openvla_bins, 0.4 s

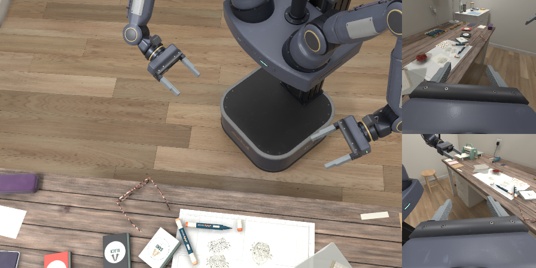R -46 -163 1327, 72 70 -2, -66 67 -34, 85. L 350 49 1208, -87 43 24, -28 -83 48, 85. Camera 1342, -8 -43 -90

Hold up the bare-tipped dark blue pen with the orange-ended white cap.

155 180 118 128 101 147 160 73 171 132 134 158 133 160
